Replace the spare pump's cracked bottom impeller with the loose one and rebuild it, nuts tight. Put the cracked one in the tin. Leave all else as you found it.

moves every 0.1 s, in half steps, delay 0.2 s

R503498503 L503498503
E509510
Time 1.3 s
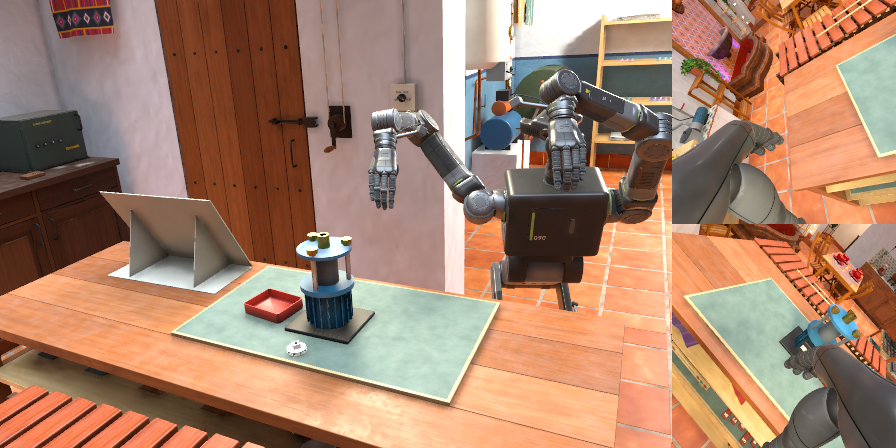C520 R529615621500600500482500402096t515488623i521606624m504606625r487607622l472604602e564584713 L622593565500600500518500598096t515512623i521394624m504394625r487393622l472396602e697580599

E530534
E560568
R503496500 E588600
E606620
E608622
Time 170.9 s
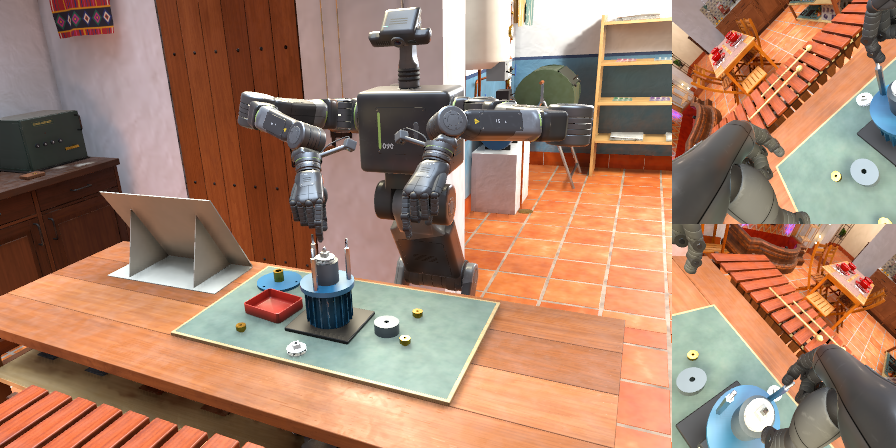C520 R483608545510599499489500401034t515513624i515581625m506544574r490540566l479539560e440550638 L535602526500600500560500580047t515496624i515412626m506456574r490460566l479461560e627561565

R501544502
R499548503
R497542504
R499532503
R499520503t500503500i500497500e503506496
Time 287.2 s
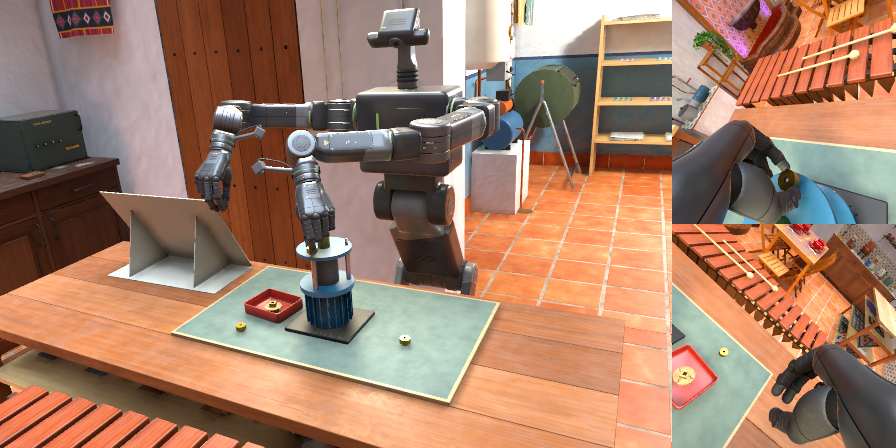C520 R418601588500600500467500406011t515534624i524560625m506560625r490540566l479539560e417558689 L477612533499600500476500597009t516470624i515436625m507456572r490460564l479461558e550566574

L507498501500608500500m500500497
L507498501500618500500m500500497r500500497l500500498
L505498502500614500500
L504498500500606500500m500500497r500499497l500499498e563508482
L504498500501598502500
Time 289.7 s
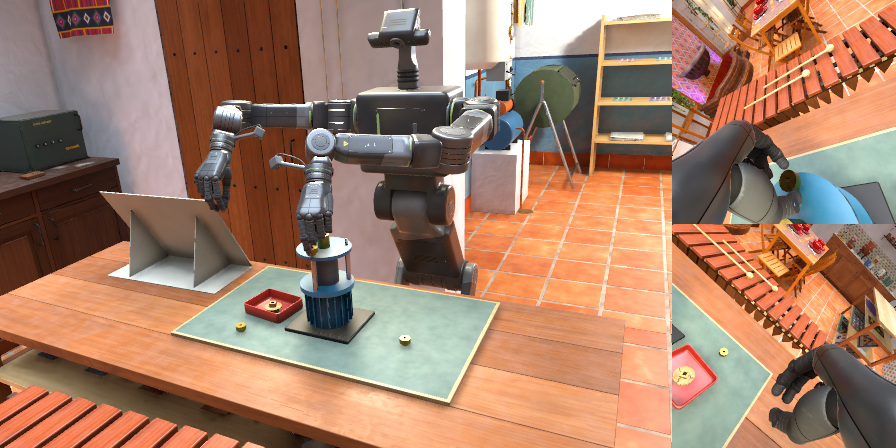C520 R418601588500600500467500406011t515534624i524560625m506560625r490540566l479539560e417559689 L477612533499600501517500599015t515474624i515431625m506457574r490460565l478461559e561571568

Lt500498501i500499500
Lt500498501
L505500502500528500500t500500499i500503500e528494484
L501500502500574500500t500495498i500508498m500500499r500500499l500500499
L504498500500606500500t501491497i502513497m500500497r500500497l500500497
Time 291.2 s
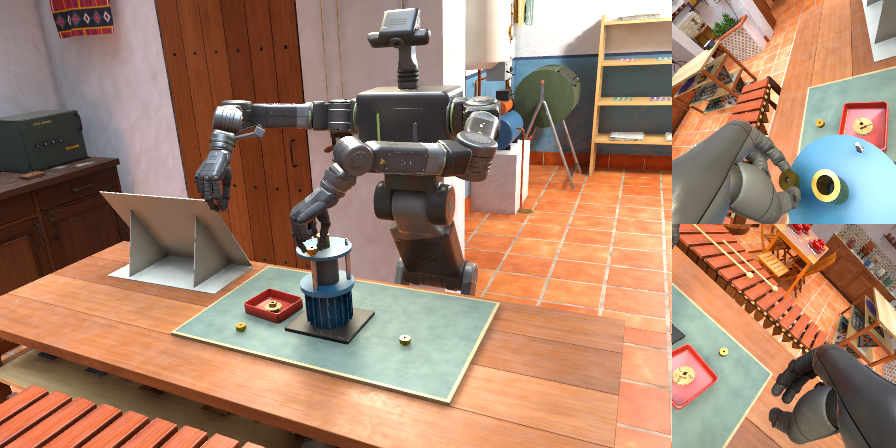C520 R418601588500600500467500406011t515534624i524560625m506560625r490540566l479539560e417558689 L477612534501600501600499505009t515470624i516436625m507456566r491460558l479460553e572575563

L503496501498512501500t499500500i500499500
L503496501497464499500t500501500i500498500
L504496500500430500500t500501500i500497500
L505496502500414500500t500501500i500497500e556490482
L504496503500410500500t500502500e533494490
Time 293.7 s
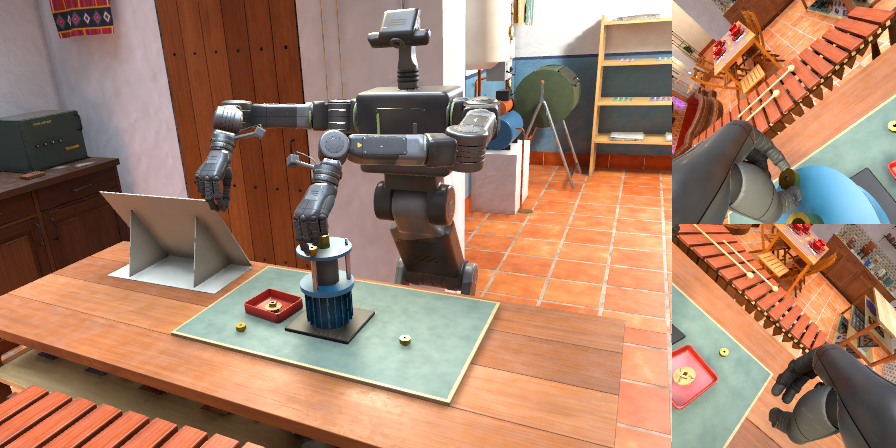C520 R419601588500600500467500406011t515534624i524560625m506560625r490540566l479539560e417559689 L477612534501600500557500582008t517469624i515436625m507456567r490460559l479460554e568570564

L503496501501594502500m500500497r500499498l500499498
L503496501502592504500
L503496501502590504500e458504510
L502496499501590502500t499491498i501510497m500499499r500499500l500499500
L501496502498566501500t500496499i501504499
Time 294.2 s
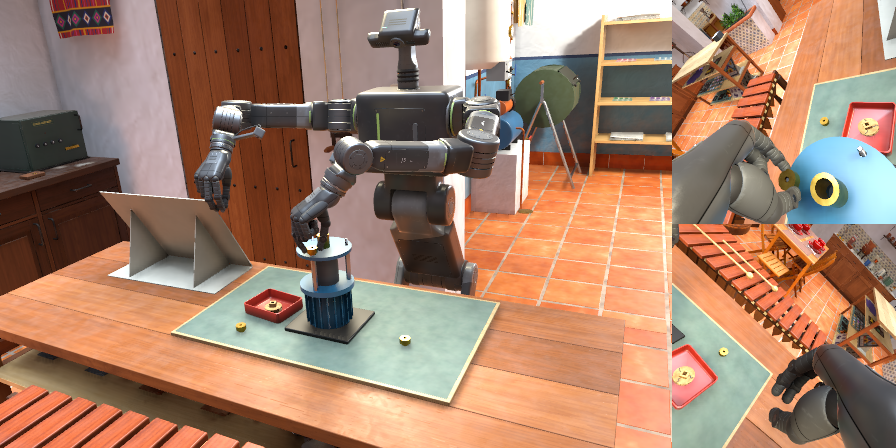C520 R418601588500600500467500406011t515534624i524560625m506560625r490540566l479539560e417558689 L477612534501600500598499519009t516470624i515436625m507456563r490458556l478459551e574573563

Lt500501500i500499500m500500501r500501500l500501500
L503496501500484500500i500498500m500501501r500501500l500501500
L504496500500442500500t500501500i500497500
L505496502500418500500t500501499i500497500e564490480
L504494503498412501500t500502500i500497500
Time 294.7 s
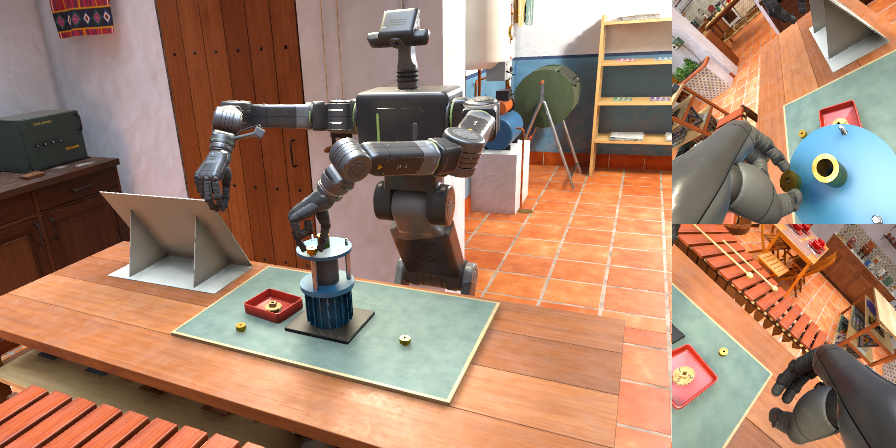C520 R418601588500600500467500406011t515534624i524560625m506560625r490540566l479539560e417559689 L477612533501600500599499485012t516473624i515435625m507456563r490459556l478460551e566572565

L502494504500412500500e522490496
L502496504500408500500m500500502r500500501l501500501e493522504
L501500502501400502500i500499500m500500506r500500504
L500498500500390500500m500501507r500501504l501501505
L502498499500384500500t500501500m499500506r500501506l500501504
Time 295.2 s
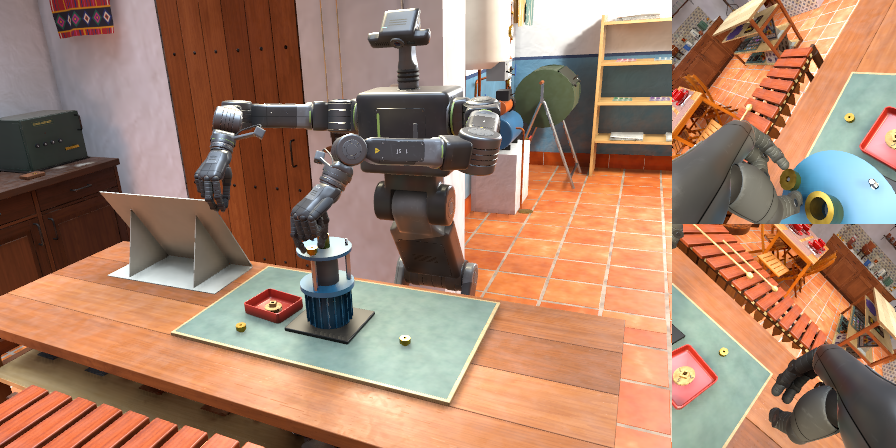C520 R418601588500600500467500406011t515534624i524560625m506560625r490540566l479539560e417559689 L477611534501600500580499560016t516475624i515432625m507456564r490459557l478460552e575572562

L503500501500382500500t500496500i500504500m499500506r500501507l500501506
L504502503499380498500
L504502503499398498500e399472552
L504500504499442498500t500501500i500504500
Lt500498499i500503499r499499500
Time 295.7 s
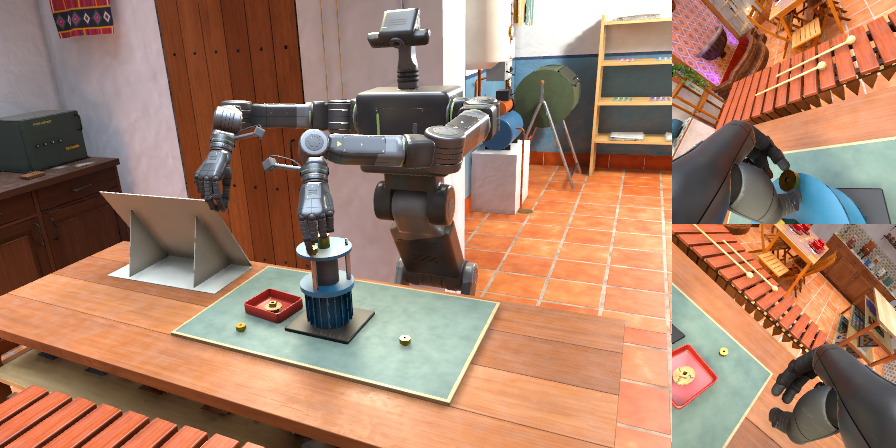C520 R418601588500600500467500406011t515534624i524560625m506560625r490540566l479539560e417559689 L477612534499600500492499600012t516472624i515434625m506457574r491460566l479461559e557571570

L507498501t500494498i501507498m500500498r500499498l500500499
L505498502502516499500t500489498i501511497m500500497r500500497l501500497e508492494
L504498503500558500500t500490498m500500497r500500497
L504496503500598500500t500493498i501508498m500500497r500500497
L505498502500616500500t500492498i502510497m500500497r500500497l501499498
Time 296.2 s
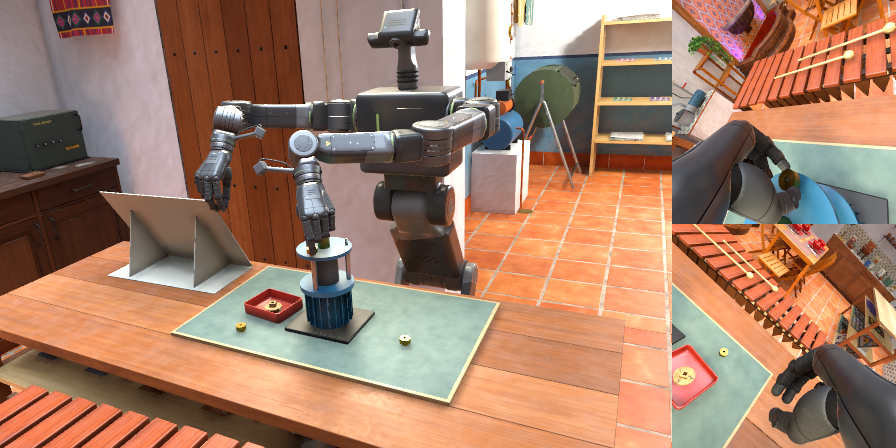C520 R419601588500600500467500406011t515534624i524560625m506560625r490540566l479539560e417559689 L477612533500600500484500599009t516470624i515435625m506457572r490460564l479461557e551567573

L505498502500616500500m500500497r500500497l501499498e589512467
L504498503501610502500m500500497r500500497l500500498
L503496501501604502500t499492498m500500497r500500497l500500498
L503496501501600502500
L504496500501594502500t499491497i501510497m500500497r500499497l500499498
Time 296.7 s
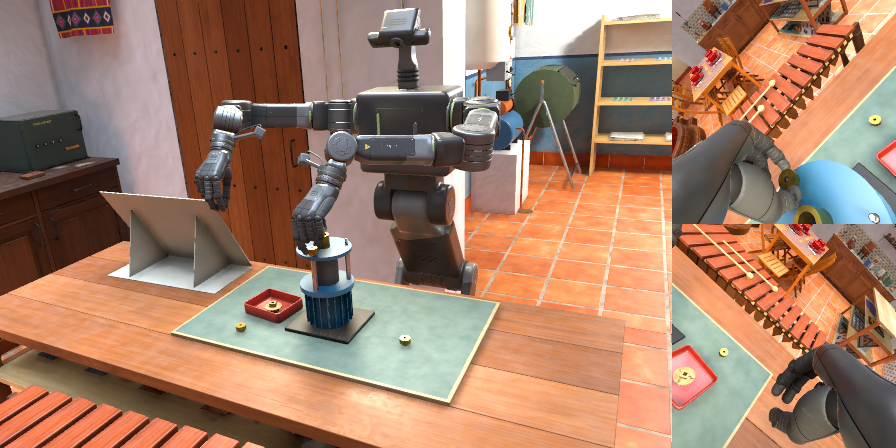C520 R419601588500600500467500406011t515534624i524560625m506560625r490540566l479539560e417558689 L477612534501600500573499569008t517469624i516435625m506457568r490460560l479460554e572570563

L504496498501592502500
L504498498501590502500e457502512
L503496496501588502500t499492498i501508498m500499499r499499499l500499499
L503496496499562503500t499497499i500503499r499500500
L502496499t499500500i500499500m500500501r500500501l500500501
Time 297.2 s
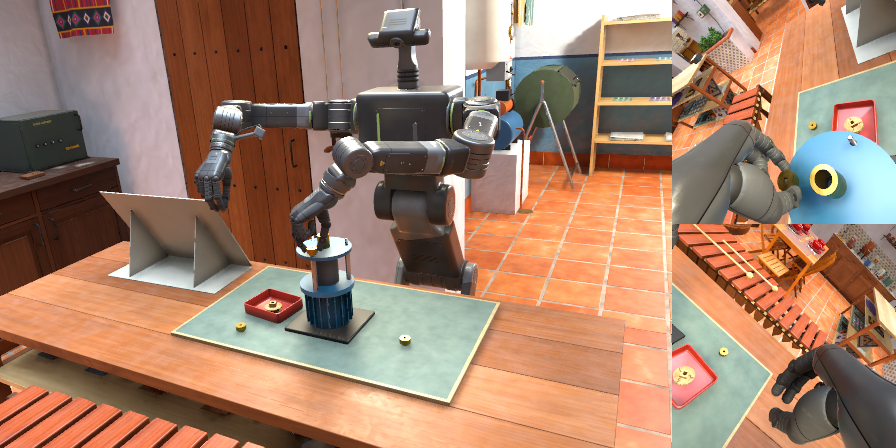C520 R418601588500600500467500406011t515534624i524560625m506560625r490540566l479539560e417558689 L477612534501600500600499502008t517470624i516437624m506457564r491459557l479459552e571573564

L504496498501478502500t499500500i500498500l500501501
L504494498500438500500t499501500i500498500
L504496500500416500500i500498500e562488481
L504494503499412503500i500499500
L502494504501414502500e515494495
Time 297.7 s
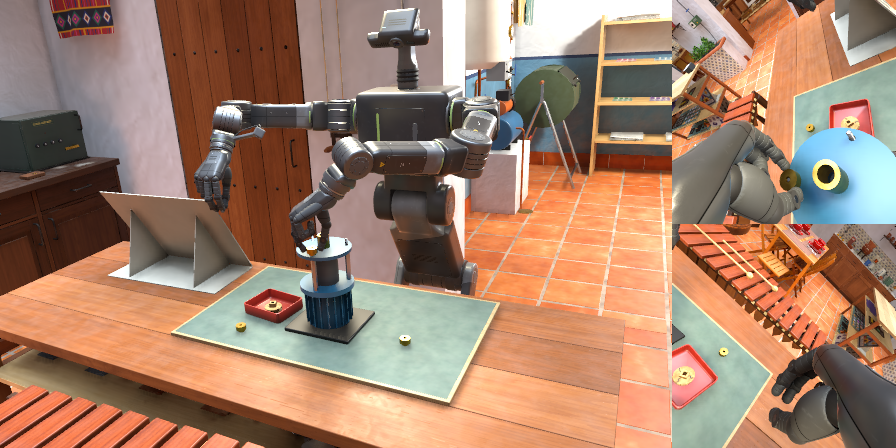C520 R418601588500600500467500406011t515534624i524560625m506560625r490540566l479539560e417558689 L477612533501600500600499495011t518472624i516434625m506456565r490459558l478459552e570573564

L500496504501410502500t499501500e492508502
L499498503500404500500
L503498501500396500500m500500501l501500501
L503498501500390500500t500501500m500500503r500500502
L503500501500386500500t499497501i499501501m500500509r500501508l501501507
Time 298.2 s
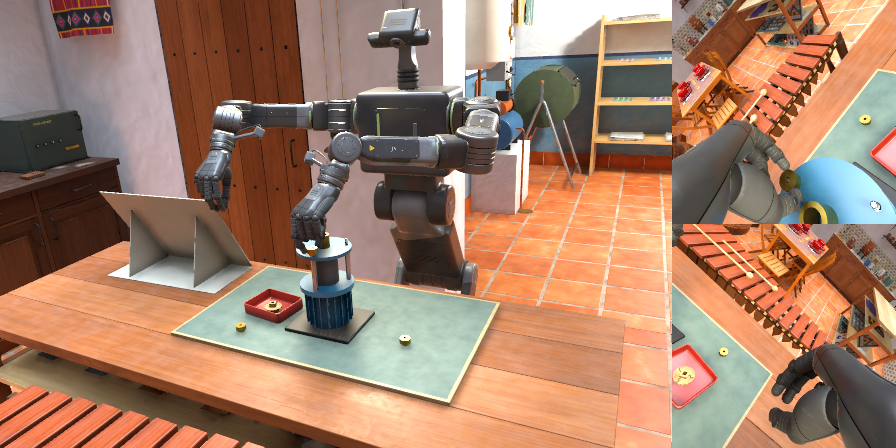C520 R418601588500600500467500406011t515534624i524560625m506560625r490540566l479539560e417559689 L477612534500600500574500567013t517473624i516433625m506456565r490459558l478460552e574571563

L503502501500382500500i499502501e392486547
L504502503501394497500t498496500i499503500l500501505e396476556
L504500504501434497500t499501500i500506500
Lt500495499i500505499
L507498501t501491497i501509497m500500497r500499498l500500498
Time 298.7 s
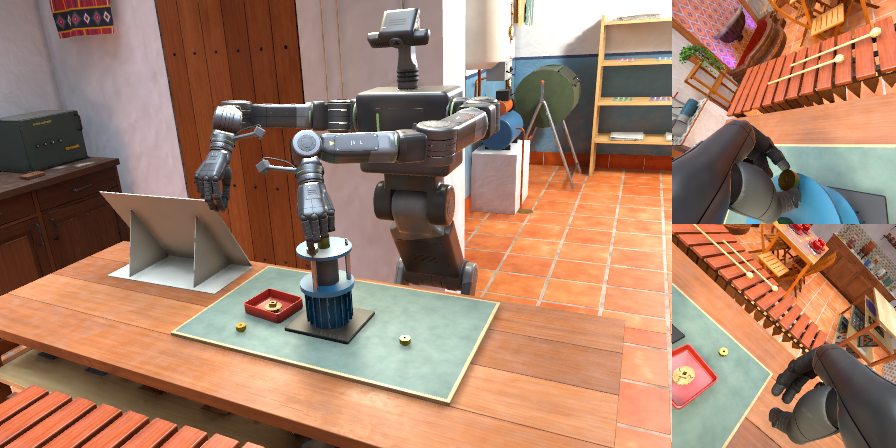C520 R418601588500600500467500406011t515534624i524560625m506560625r490540566l479539560e417558689 L477612534500600500480500598010t515471625i515434626m506457574r491460566l479461559e553568572

Lt501487496i502511496r500500497
L504498504500502500500m500500497l501500497
R503504496500498500500 L504496503500532500500m500500497r499500497e529494481
R507516488 L503496501500578500500i501511497m500500497r500500497l501499497
R514534471500496500500 L504496500500608500500t500490498m500500497
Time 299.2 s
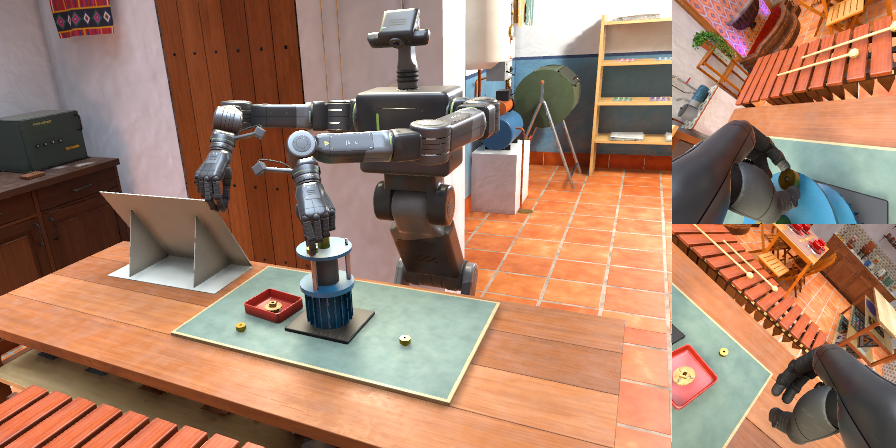C520 R418601588500600500467500406011t515534624i524560625m506560625r490540566l479539560e417558689 L477612534500600500478500598008t515469624i516435625m506456571r491460563l479461557e550567574

R519548453500494500500 L504496500501616502500m500500497r500500497l500500498e594512460
R519562444500492500500 L504498500501612502500m500500497l500500498
R518566442500492500500 L503498501501606502500e560508482
R517568445498494501500 L503498501501598502500m500500497r500499498l500499498
R516562447498494501500 L503496501501592502500
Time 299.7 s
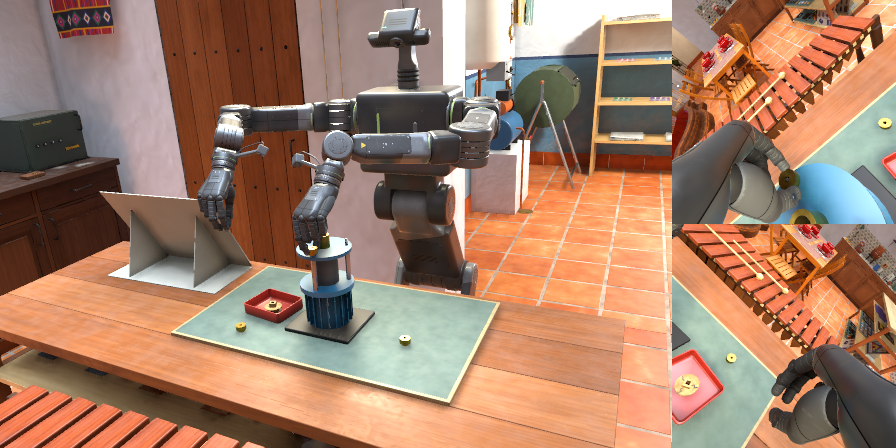C520 R421613577500600500472501404011t515534624i524560625m506560625r490540566l479539560e418561680 L477612534501600500565499576008t516469625i515436625m507456566r490460559l479460553e570568563

R517560449498494501500 L503496501501588502500
R517558449498494501500 L503496501501588502500m500499498r499499499l500499499
R519560448498494501500 L502496499501590502500
R518560446500492500500e529528441 L502498499499584503500t499491498i501508498m500499499r500499499
R520568441500492500500e537532430 L501496502499556503500t499497499i500503499m500500501r501500500
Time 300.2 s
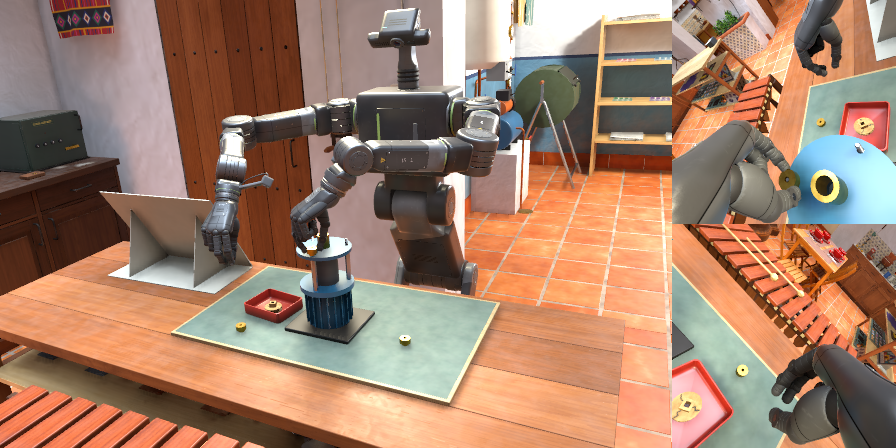C520 R425630563500600500477500403011t515534624i524560625m506560625r490540566l479539560e421569666 L477612534501600500600499507008t516469625i515436625m507456563r490459557l478459551e573572563

R520574437498492501500 L503496501498518501500t499500500i500499500m500501501r501501501l500501501
R521568443498494501500 L503496501499470498500t499501500i500498500e524498490
R518554451498494501500 L504496500499432498500i500497500
R515540462 L504496503500414500500t500501499i500497500
R512530474499496503500 L503496505501412502500t500503499i500496500
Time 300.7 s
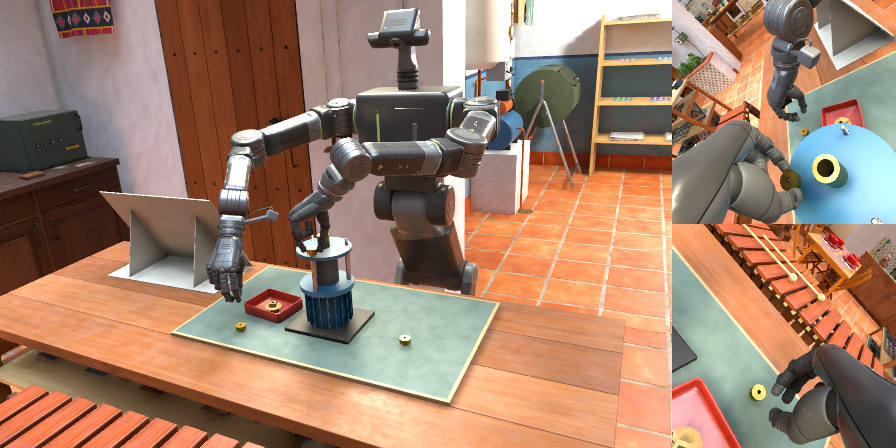C520 R428647548501600501484501401011t515534624i524560625m506560625r490540566l479539560e430578649 L477612533501600500599499489012t516472625i515435625m507456563r491459557l478459552e567573565

R507520483 L503496505501414502500e513494496
R504512489498498501500 L502496504500406500500t500503500i500499500m500500501e487518504
L499498503500396500500m500501506r499501502l500500502
L499498503500386500500m500500506r499499505l501501505
L501500502499384498500t500499500i500499500m500500509r499501506
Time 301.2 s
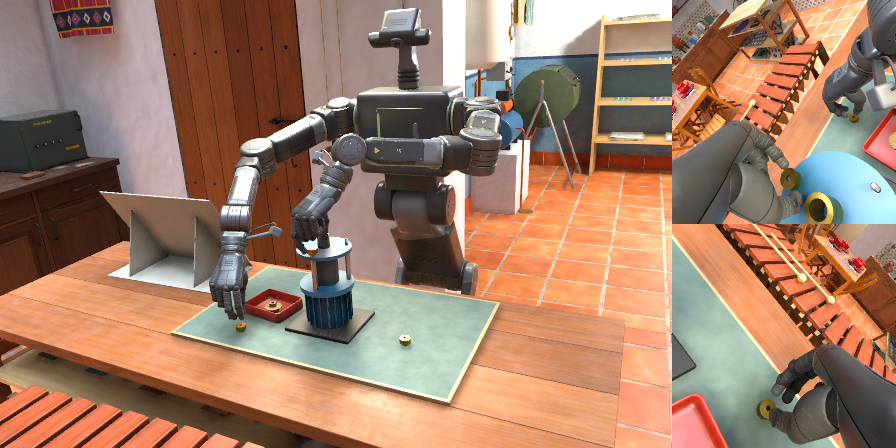C520 R430654542500600500486500401011t515534624i524560625m506560625r490540566l479539560e437584642 L478612534500600500583499556016t516475624i515431625m507456563r491459558l478460552e575572562

L501502502499380498500t500495500i500504500r500500506l501501506
L501504502499382498500i500504500e386480554
L502500504499410498500t499495500l500500502e409470550
L504496504499456498500t499498500i500504500r500500501
Li500501500
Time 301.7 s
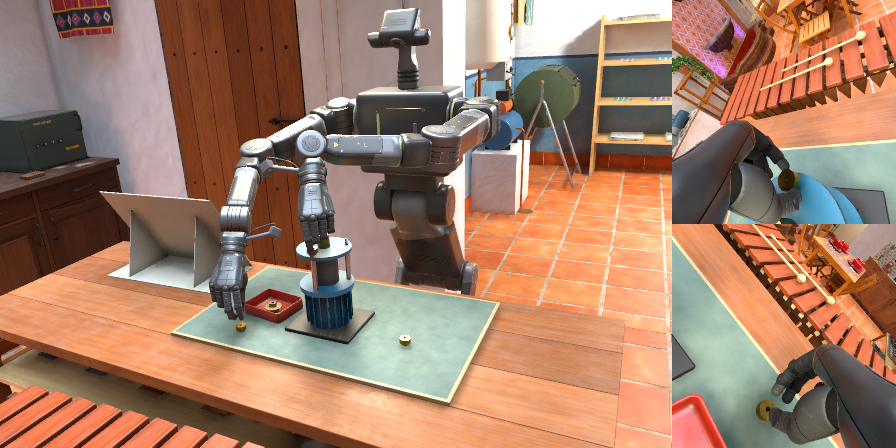C520 R430654542500600500486500401011t515534624i524560625m506560625r490540566l479539560e437584641 L477613533499600500487500599012t515472624i515434625m507457574r490460565l479461560e555570571

L507498501t501496499i501505499m499500499r500500499l500500499
L505498502500528500500t501494498i501506498m500500497r500500497l500500497
L504498503500572500500t500492498i501507498l501500497
L505498502500606500500i501508498m500500497r500500497
L505498502502616499500t499492498i501508498m500500497r500500497l501499498
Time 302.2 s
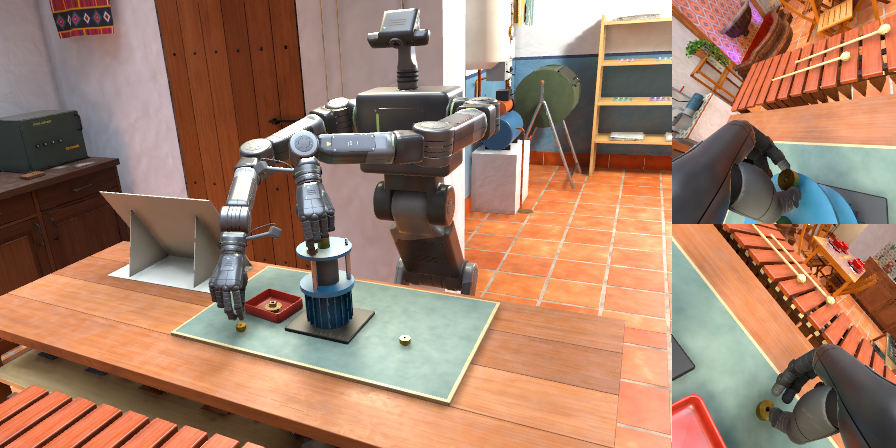C520 R430654542500600500486500401011t515534624i524560625m506560625r490540566l479539560e437584641 L477612534500600500482500598009t516470624i516435625m506456573r490460565l479461558e552568573

L504498500501616502500t499490497i501509497m500500497l501500498
L504498500501610502500m500500497r500500497l500500498
L504498500501602502500i501510497m500500497r500500497l500500498
L504498498501598502500m500500497l500500498
L502496499501594502500
